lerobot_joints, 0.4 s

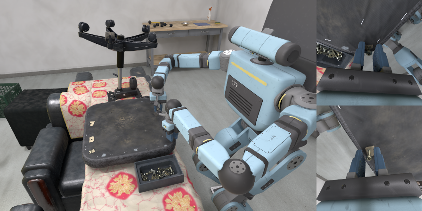R joints 75 45 -81 114 -100 93 -15, 523 -209 97, 0 0 -100, 99 -14 0, 22. L joints 78 24 -86 107 -101 92 16, 511 48 92, 0 0 -100, -91 -41 -1, 21. Torso joints 274. Camera 748 767 753, -19 -82 -54, -97 23 0
{"right_j1.pos": 75.1, "right_j2.pos": 45.3, "right_j3.pos": -80.6, "right_j4.pos": 113.6, "right_j5.pos": -99.9, "right_j6.pos": 93.0, "right_j7.pos": -14.8, "right_grip.pos": 23, "left_j1.pos": 78.5, "left_j2.pos": 24.5, "left_j3.pos": -86.1, "left_j4.pos": 106.7, "left_j5.pos": -100.5, "left_j6.pos": 92.3, "left_j7.pos": 15.7, "left_grip.pos": 22, "t1.pos": 274.2}

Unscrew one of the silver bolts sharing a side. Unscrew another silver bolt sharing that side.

{"right_j1.pos": 72.2, "right_j2.pos": 45.1, "right_j3.pos": -77.1, "right_j4.pos": 113.7, "right_j5.pos": -101.2, "right_j6.pos": 95.0, "right_j7.pos": 38.8, "right_grip.pos": 23, "left_j1.pos": 80.8, "left_j2.pos": 24.4, "left_j3.pos": -88.6, "left_j4.pos": 106.5, "left_j5.pos": -98.8, "left_j6.pos": 90.4, "left_j7.pos": -37.8, "left_grip.pos": 22, "t1.pos": 274.1}
